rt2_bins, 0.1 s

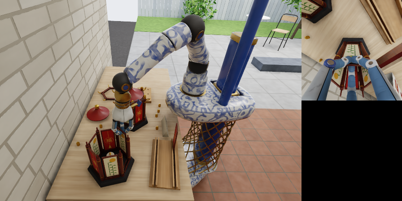R 496 278 190, 5 0 -100, -9 100 -1, 2, tips 0 -8 146, 6 2 146, -12 6 146. Base. Camera 485 822 765, -16 -79 -60, -99 17 4

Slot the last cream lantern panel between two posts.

0 128 128 127 129 127 128 255 128 128 128 128 128 128 128 128 128 128 128 128
